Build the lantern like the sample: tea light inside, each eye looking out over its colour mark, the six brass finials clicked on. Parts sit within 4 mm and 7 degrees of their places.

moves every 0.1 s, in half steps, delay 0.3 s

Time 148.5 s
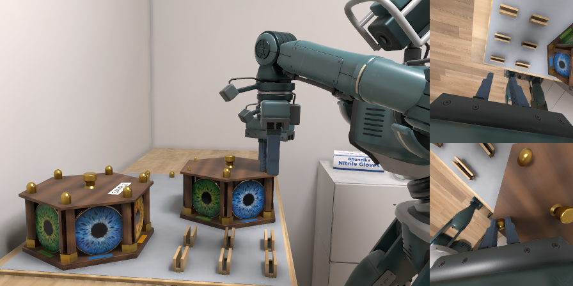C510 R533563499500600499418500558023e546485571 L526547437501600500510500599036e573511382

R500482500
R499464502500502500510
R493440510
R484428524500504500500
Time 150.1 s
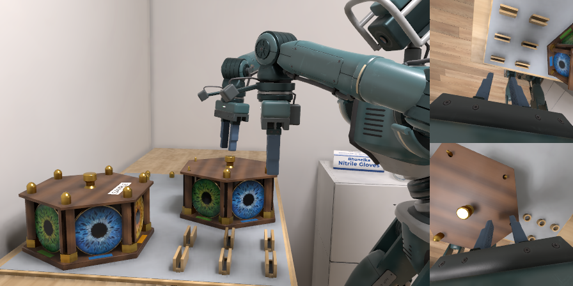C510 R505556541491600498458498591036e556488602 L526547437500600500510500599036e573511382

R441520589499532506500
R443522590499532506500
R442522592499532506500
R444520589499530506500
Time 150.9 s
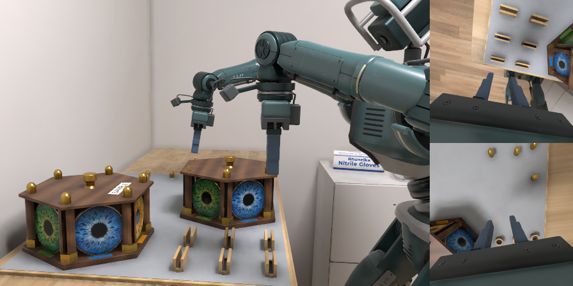C510 R480565580484599502504498600036e556498610 L526547437500600500510500599036e573511382

R450540576500528504500
R462554560500522504500
R476556535501512503500
R489544513
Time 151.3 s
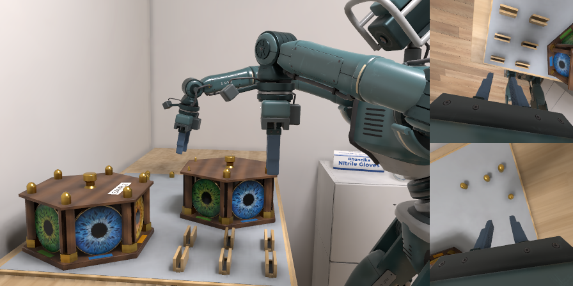C510 R468570599481598505528500596036e551506607 L526547437500600500510500599036e573511382

R497524501
hold
hold
hold
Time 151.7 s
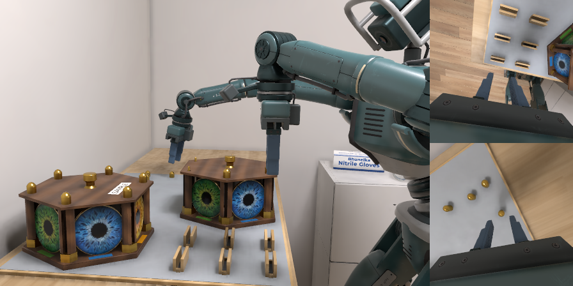C510 R464580605480598507535501594036e549513604 L526547437501600500510500599036e573511382

R497512501
R496526503499500502500
R494538504
R493540505
R493538501
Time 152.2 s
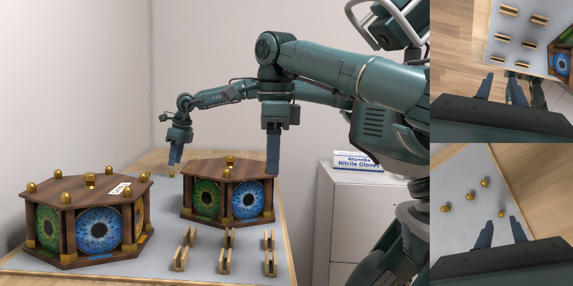C510 R463582605480598507535500594036e548515604 L526547437500600500510500599036e573511382

R493530501
R496516500
hold
hold
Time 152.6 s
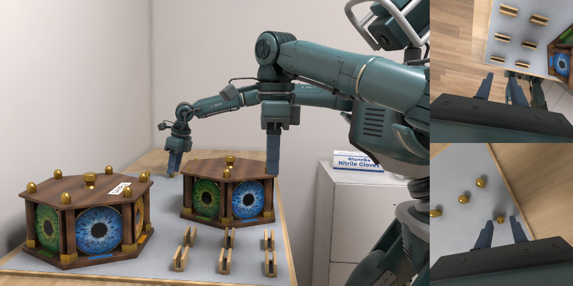C510 R462590606479598507535501594036e547519602 L526547437501600500510500599036e573511382

R499500502500500500464
R500500500
hold
hold
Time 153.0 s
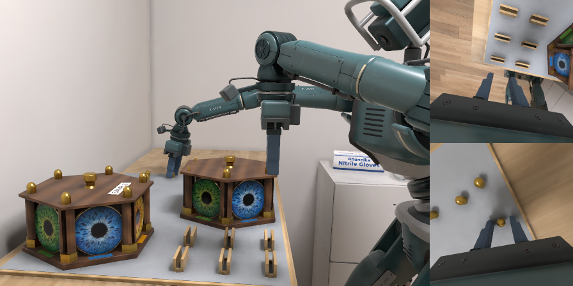C510 R461592606479598507535501594036e546521601 L526547437501600500510500599036e573511382

hold
hold
hold
hold
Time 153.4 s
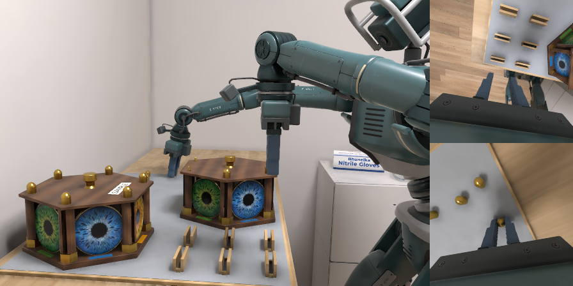C510 R461592606479598507535501594017e546521601 L526547437501600500510500599036e573511382

R503482499
R508466493
R527458471
R548458446
R563458433
R569460426
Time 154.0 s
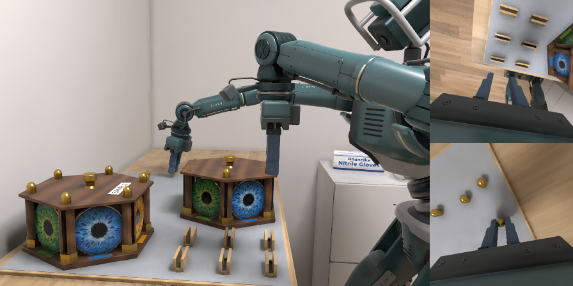C510 R464586604479598507535501594017e549515605 L526547437501600500510500599036e573511382

R570460423e534462530
R569460425e528476525
R569460425e524478518
R569460425
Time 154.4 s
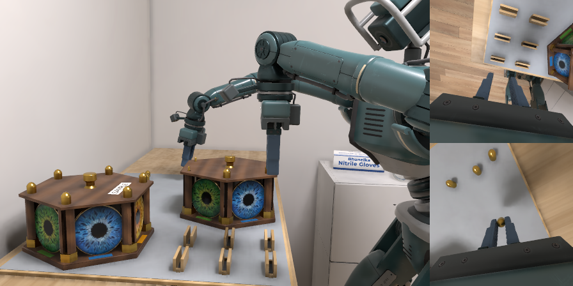C510 R476578591479598507535501594017e555506612 L526547437501600500510500599036e573511382

R570460423
R570460423
R570460423
R570460423
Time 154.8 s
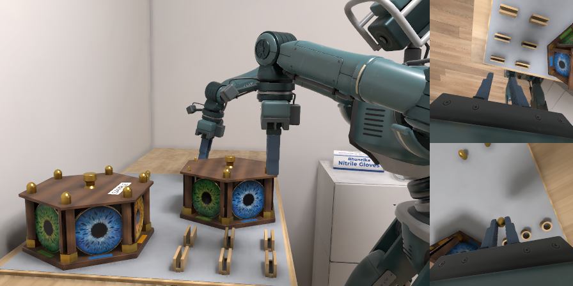C510 R491570575479598507535501594017e561500616 L526547437501600500510500599036e573511382

R568462424e500462478
R568462424
R570462423
R570460423
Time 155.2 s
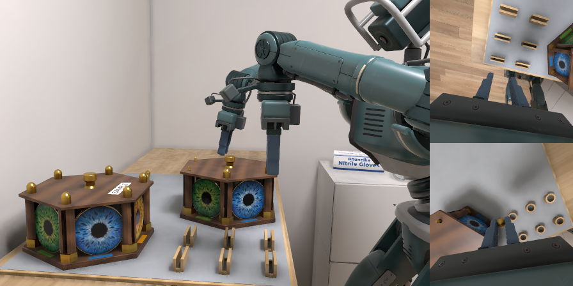C510 R509560557480598507535501594017e563491613 L526547437501600500510500599036e573511383

R569460425
R568464424
R563488433
R555518442e484478450
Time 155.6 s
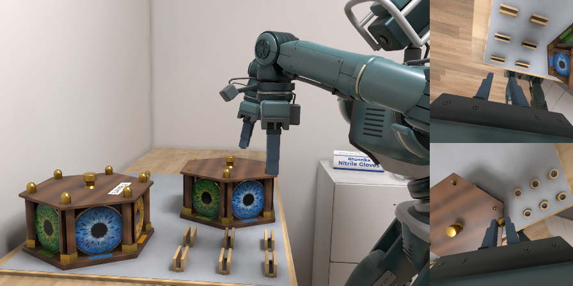C510 R522553543480598507535501594017e562485608 L526547437501600500510500599036e573511383

R533536463
R512538484
R501526498
R499510502
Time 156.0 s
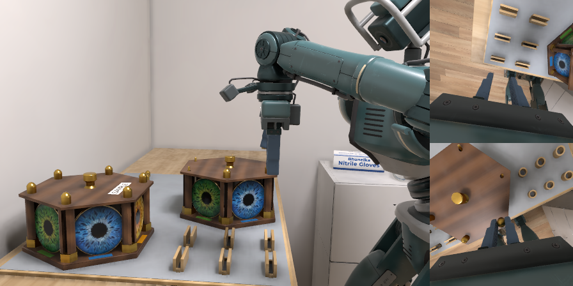C510 R535554529480598507535500594017e559478596 L526547437501600500510500599036e573511383

hold
hold
R500502500
R500506500
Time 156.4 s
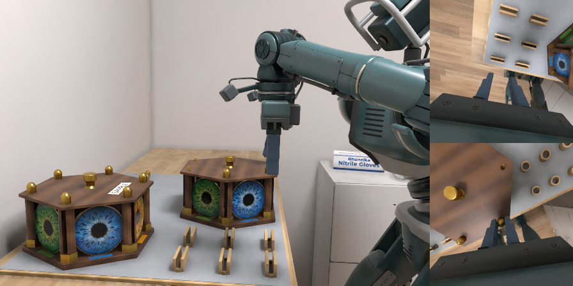C510 R536557528481598507535500594017e557480596 L526547437501600500510500599036e573511382

R501510498
R501510498
R500510500
R500510500
R500508500
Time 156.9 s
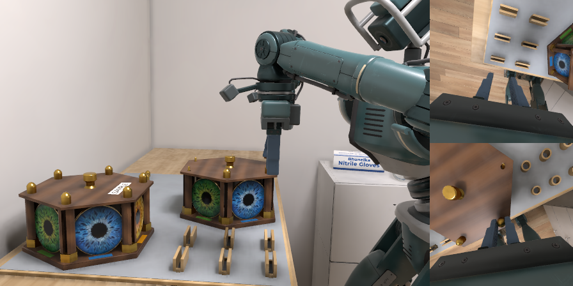C510 R536559528481598507535500594017e557480595 L526547437501600500510500599036e573511382

hold
R500502500
hold
hold
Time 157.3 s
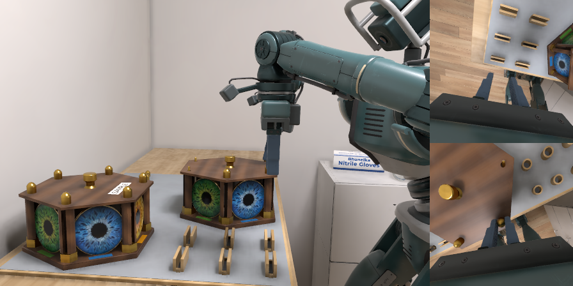C510 R536560528481598507535501594017e556481595 L526547437501600500510500599036e573511382

R500502500
R500506500502498501500
R499510502
R499510502
R499512502
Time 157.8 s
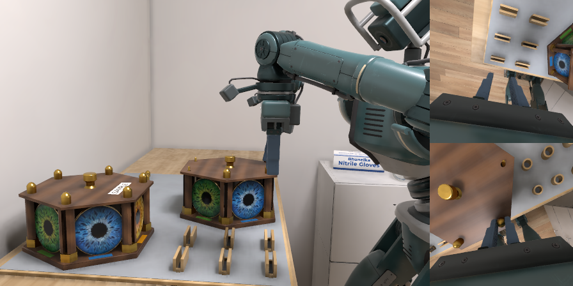C510 R536561528481598507535500594017e556481595 L526547437501600500510500599036e573511382

R499516502
R499520502
R499524502
R499500502
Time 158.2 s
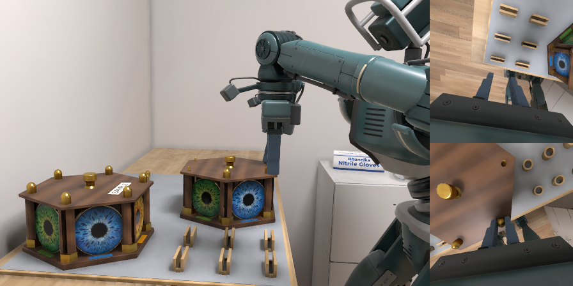C510 R535562528479598507534500594017e555481594 L526547437500600500510500599036e573511382

hold
hold
hold
hold
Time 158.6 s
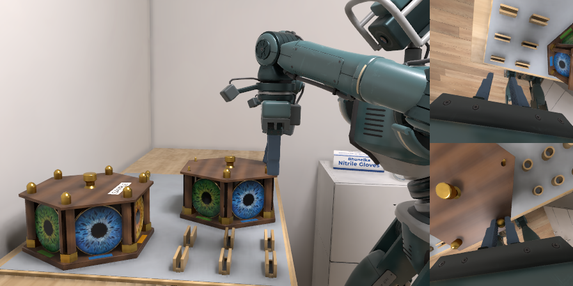C510 R535562528480598507534500594017e555481594 L526547437501600500510500599036e573512382

hold
R500498500
R500496500
hold
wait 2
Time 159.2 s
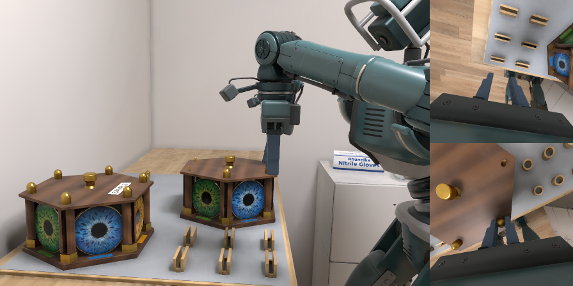C510 R535562528480598507534500594017e555481594 L526547437500600500510500599036e573511382

R500500500500500500510
R500500500500500500506
hold
hold
R500494500
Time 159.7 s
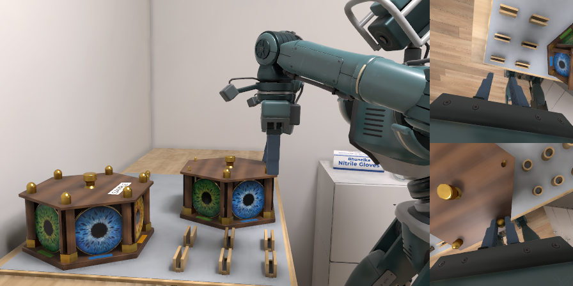C510 R535561528480598507534500594018e556481595 L526547437501600500510500599036e573511382

R500484500
R503476499
R505476498499502497500
R504484497
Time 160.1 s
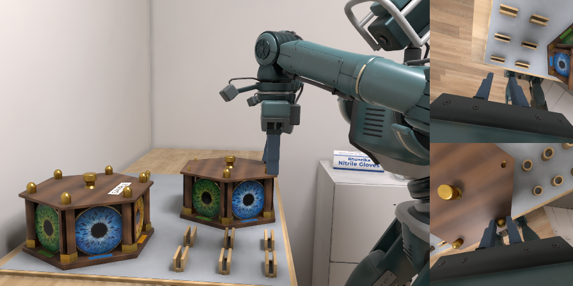C510 R535560528480598507534500594023e556481595 L526547437501600500510500599036e573511382

hold
R500498500
R500500500500500500477
hold
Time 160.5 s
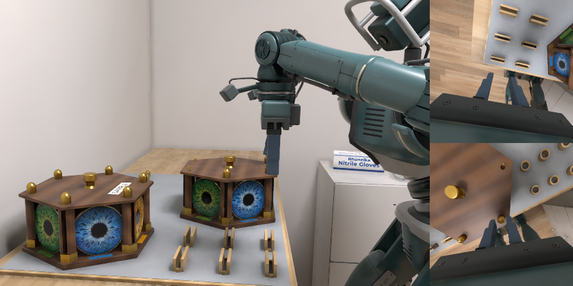C510 R536556528481598507535500594023e557480595 L526547437501600500510500599036e573511382

R500500500
hold
hold
hold
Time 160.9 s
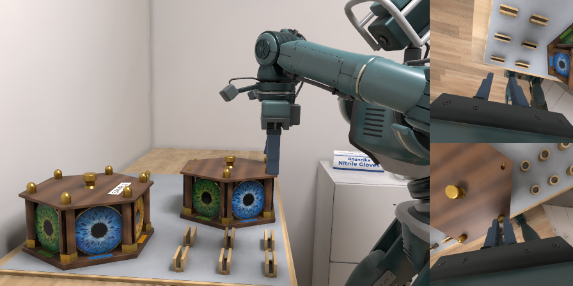C510 R536556528481598507535500594001e557480595 L526547437501600500510500599036e573511382

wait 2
R500502500
R500506500499500502500
R500510500
R500512500
R500512500
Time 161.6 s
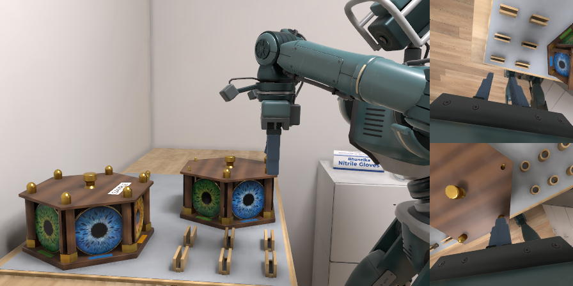C510 R536556528481598507535500594000e557480595 L526547437501600500510500599036e573511382

R500516500
R500520500
R502524501
R501530503
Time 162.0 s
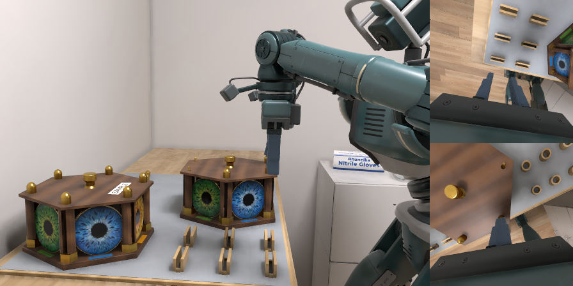C510 R536557528480598507535501594000e557480595 L526547437500600500510500599036e573511382

R501532503
R499502502
R499500502500500496500
hold
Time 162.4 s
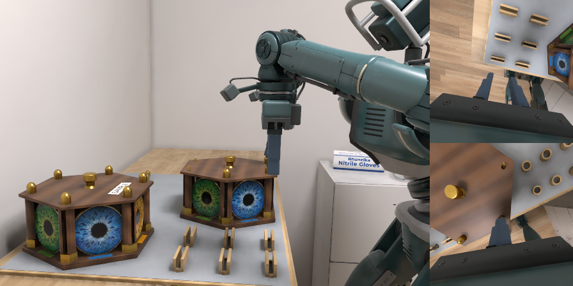C510 R536558528479598507535501594000e557480595 L526547437500600500510500599036e573511382

hold
hold
R500502500
R502492501
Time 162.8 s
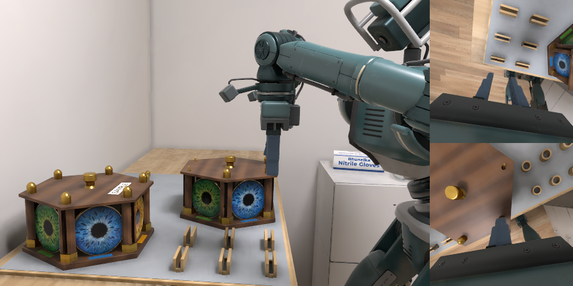C510 R536557528480598507535501594000e557480595 L526547437501600500510500599036e573512382

R499476502
R476472513502500501536
R439486530502500505500
R411504546505500509500
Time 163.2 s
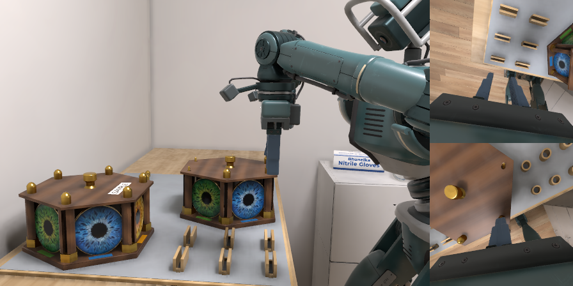C510 R536556528481598507535501594000e558480596 L526547437501600500510500599036e573511382

R400514552506498512500
R397518553505500513500e495520515
R397518553505500513500e493520510
R397518553505500513500e490524506
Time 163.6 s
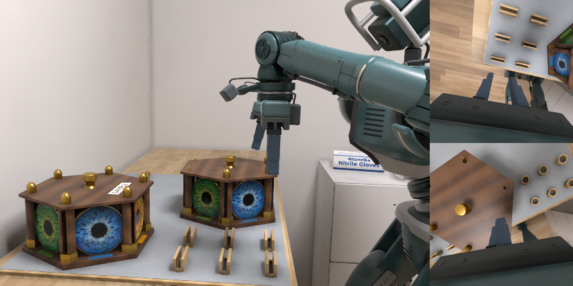C510 R525554533477597508535500594000e558482599 L526547437500600500510500599036e573511382

R397520553505500513500e488526506
R397520553505500513500e485526499
R397518553506498512500e482528496
R396518550506498512500e480528490
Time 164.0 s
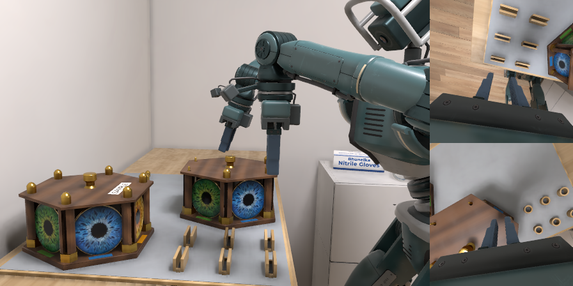C510 R503557544469594511535500594021e556487602 L526547437501600500510500599036e573511382

R396518550505500513500
R398518551505500513500
R398518551505500513500
R398520551505500513500
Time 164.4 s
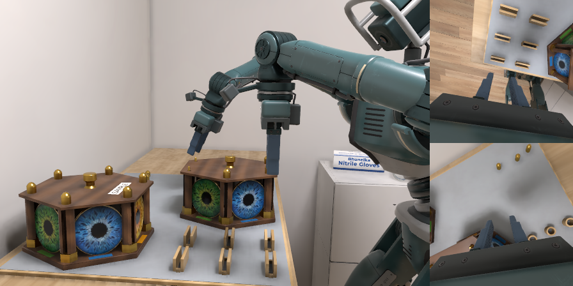C510 R481561556461591514534500594036e552493601 L526547437500600500510500599036e573511382

R400528547505498513500
R414544541503498512500
R437566530502500510500
R461572517
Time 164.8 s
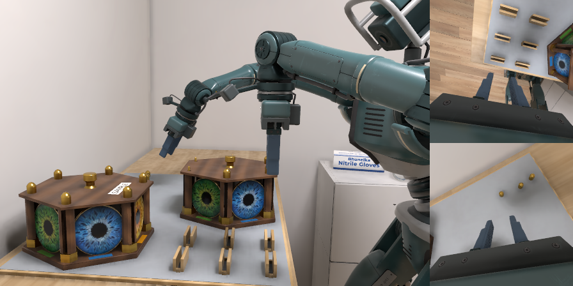C510 R456566568452586518535500594036e545504594 L526547437500600500510500599036e573511382

R482560505
R494538499
hold
hold
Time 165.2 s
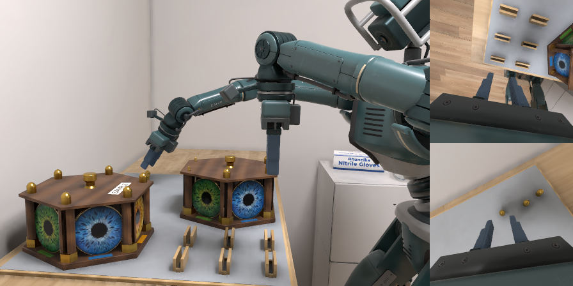C510 R445578574448583519535500594036e542514590 L526547437500600500510500599036e573511382

hold
R492508503
R480518508
R476528508
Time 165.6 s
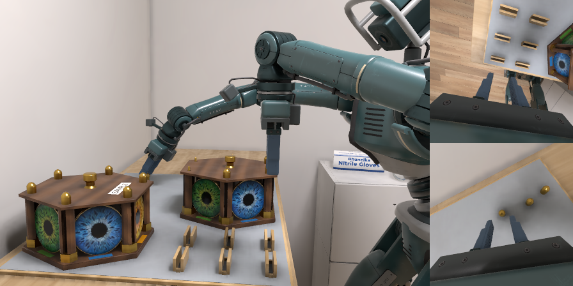C510 R444582574448583519534501594036e541517588 L526547437501600500510500599036e573511382

R475532510501500503500
R478530509
R483524507
R490514502500500500500
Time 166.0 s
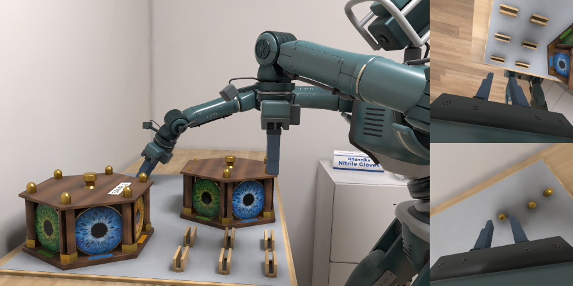C510 R440587575447583519534501594036e539523583 L526547437501600500510500599036e573511382

R497504501
hold
R499500502500500500464
R500500500
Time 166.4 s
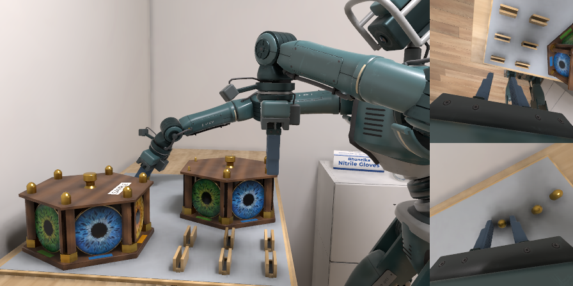C510 R437591577447582519534501594036e538528579 L526547437501600500510500599036e573511382

hold
hold
hold
hold
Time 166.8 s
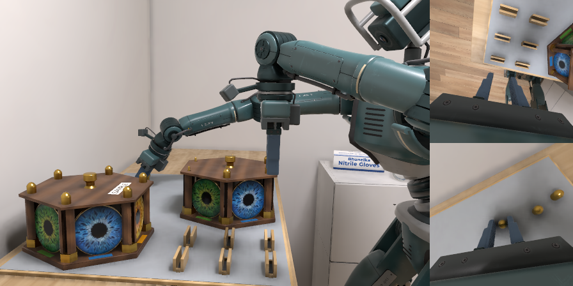C510 R437591576447583519534501594022e538528578 L526547437501600500510500599036e573511382

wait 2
R501484498
R504466491
R521454466
R538456439
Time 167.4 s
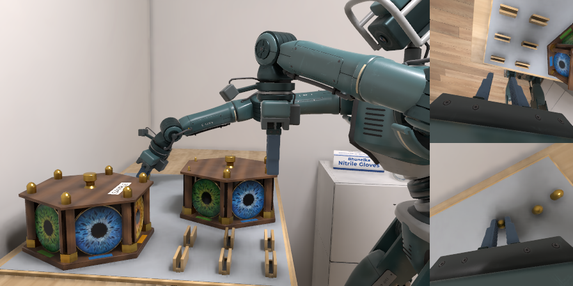C510 R437590576447583519534501594017e538527579 L526547437501600500510500599036e573511382

R551456422e507428517
R553458417
R554460415
R553460412
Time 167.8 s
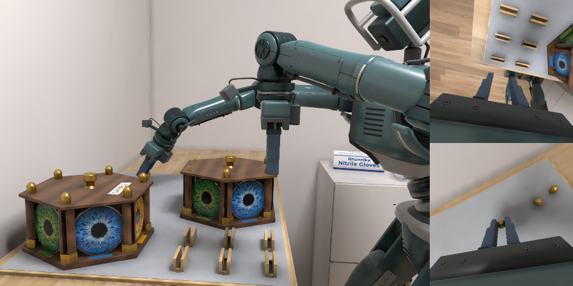C510 R443581567447582519534501594017e539519584 L526547437501600500510500599036e573511382

R552460414
R552460414
R552458414
R552458414
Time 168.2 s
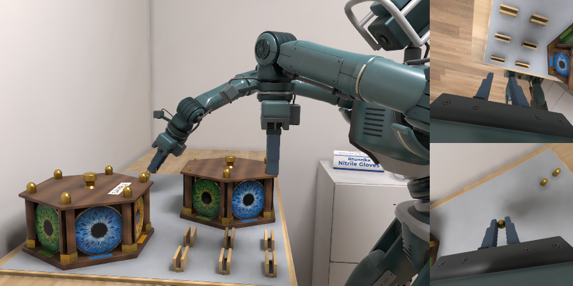C510 R454573549447583519534501594017e541506583 L526547437501600500510500599036e573511382

R552460414
R553460412
R552460414e506466450
R551460416
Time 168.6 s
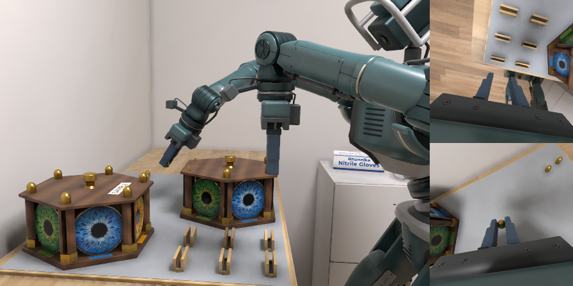C510 R466564531447583519534501594017e542498577 L526547437501600500510500599036e573511382

R551462418
R544472426
R528498451
R512520479
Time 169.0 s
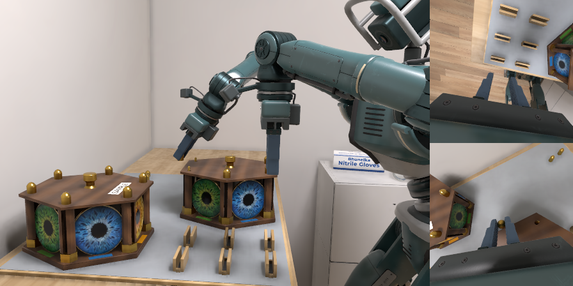C510 R479555511447583519534500594017e544490565 L526547437501600500510500599036e573511382

R502522496
hold
hold
hold
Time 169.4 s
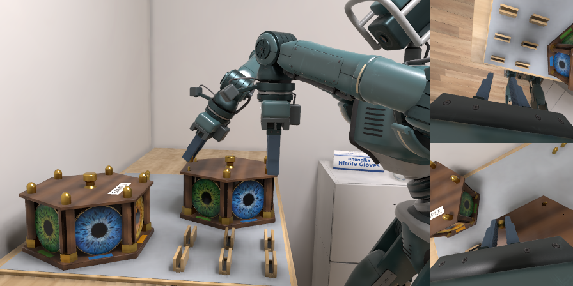C510 R483556505447583519534500594017e544490560 L526547437501600500510500599036e573511382

R500502500
R500506500
R502510501
R502510501
R500510500
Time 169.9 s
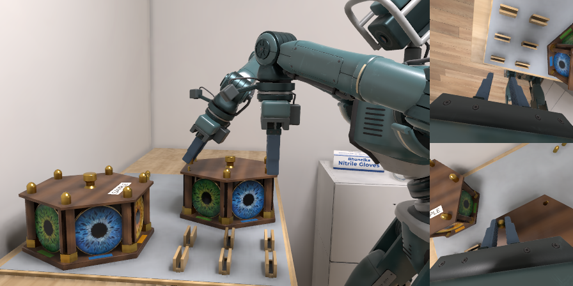C510 R483557505447583519534500594017e543490560 L526547437501600500510500599036e573511382

R500510500
R500500500
hold
hold
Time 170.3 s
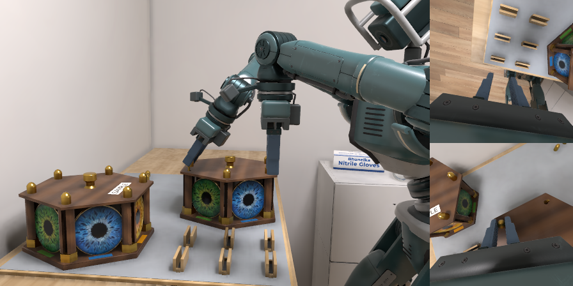C510 R483558505447583519534500594017e543491560 L526547437500600500510500599036e573511382

hold
hold
hold
hold
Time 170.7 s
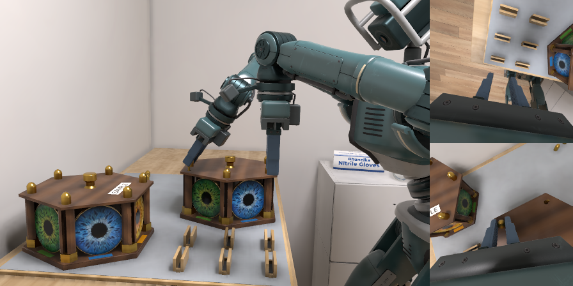C510 R483558505448583519534500594017e543491560 L526547437501600500510500599036e573511382

R498494499
R498488499
hold
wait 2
R499500502501502498500
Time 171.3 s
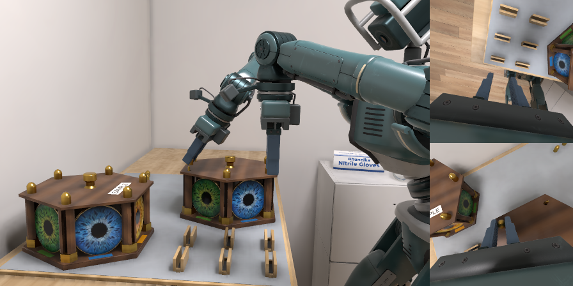C510 R483557504447583519534500594017e543491560 L526547437501600500510500599036e573511382

R499502502498502495500
R500506500495500491500
R497508501497500492500
R498508499
R501508498
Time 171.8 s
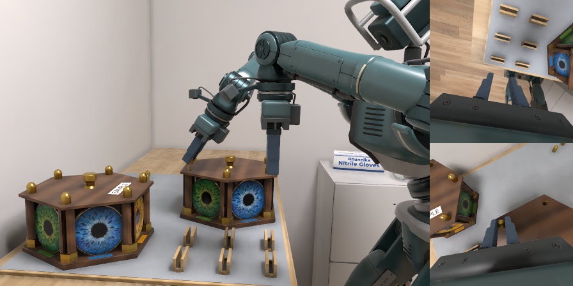C510 R483557505450584519535500594017e543491560 L526547437501600500510500599036e573511382

R502508501
R500508500
R500508500
hold
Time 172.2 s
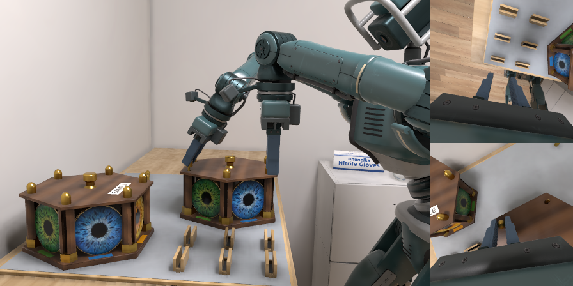C510 R483558505452586518535500594017e543492560 L526547437501600500510500599036e573511382

hold
hold
R500500500
hold
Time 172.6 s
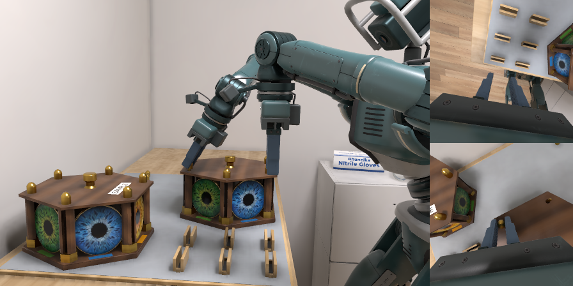C510 R483560505452586518535500594017e542493560 L526547437501600500510500599036e573511382

R500504500
R500510500498498499500
R500512500
R500512500500500500500
R500516500
R500520500
R500524500
